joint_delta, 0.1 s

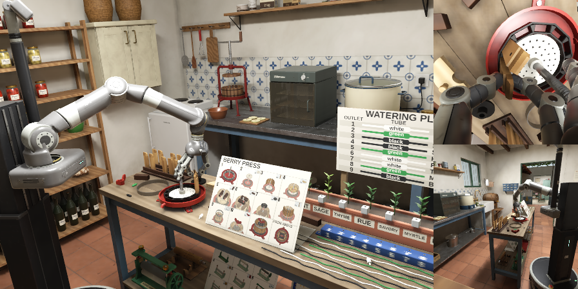R joints -51 65 -44 71 20 81 134, 637 297 128, -11 -5 -99, -88 -46 12, 5, tips 0 -15 175, 30 95 176, 0 14 177, -30 95 176. Torso joints 837. Base. Camera 1025 -1343 799, -16 94 -30, 99 14 -8

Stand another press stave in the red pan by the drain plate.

R500502501501504496501495t500525487i500500500m500463479r500500500 B500500500
